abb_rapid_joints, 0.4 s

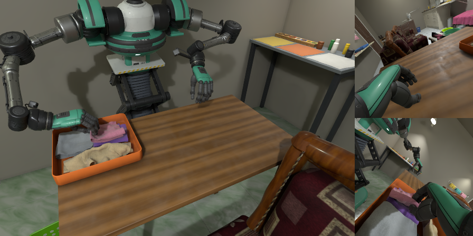R joints 67 75 -78 78 156 -78 -110, 443 -325 58, 1 50 -87, 1 87 50, 2, tips 16 42 122, 20 58 125, 4 59 125, -13 55 122, -28 58 109. L joints 67 65 -75 137 28 -64 85, 456 108 91, 13 -26 -96, -99 0 -13, 30, tips 14 -24 124, 21 -69 125, 4 -70 126, -13 -70 122, -27 -71 109. Torso joints 198. Base. Camera 1140 -333 541, -73 38 -56, 46 89 1
T_ROB_R: MoveAbsJ [66.9,75.4,-78.3,78.0,155.6,-78.4,-109.7], vmax, fine, tool0;
T_ROB_R: g_MoveTo 1.8;
T_ROB_R: Set_thumb [15.6,41.9,122.0];
T_ROB_R: Set_index [20.4,58.2,124.6];
T_ROB_R: Set_middle [3.9,59.2,124.6];
T_ROB_R: Set_ring [-12.9,55.4,121.9];
T_ROB_R: Set_little [-28.0,57.8,109.5];
T_ROB_L: MoveAbsJ [66.7,64.8,-75.0,136.8,28.0,-63.6,84.6], vmax, fine, tool0;
T_ROB_L: g_MoveTo 30.3;
T_ROB_L: Set_thumb [14.5,-24.2,124.5];
T_ROB_L: Set_index [21.1,-69.4,125.5];
T_ROB_L: Set_middle [3.9,-69.6,125.6];
T_ROB_L: Set_ring [-12.6,-69.5,121.7];
T_ROB_L: Set_little [-27.5,-71.4,109.3];
Set_torso [197.7];
Set_base [0.0,0.0,0.0];

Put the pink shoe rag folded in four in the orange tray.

T_ROB_R: MoveAbsJ [66.6,74.4,-77.3,70.3,153.8,-84.2,-111.8], vmax, fine, tool0;
T_ROB_R: g_MoveTo 0.0;
T_ROB_R: Set_thumb [15.9,46.2,120.4];
T_ROB_R: Set_index [20.3,54.6,123.5];
T_ROB_R: Set_middle [4.0,58.1,124.2];
T_ROB_R: Set_ring [-12.9,55.2,121.9];
T_ROB_R: Set_little [-27.9,58.6,109.5];
T_ROB_L: g_MoveTo 30.2;
T_ROB_L: Set_thumb [14.6,-24.0,124.5];
T_ROB_L: Set_index [21.0,-69.5,125.5];
T_ROB_L: Set_middle [3.9,-69.1,125.5];
T_ROB_L: Set_ring [-12.6,-69.2,121.7];
T_ROB_L: Set_little [-27.4,-71.6,109.3];
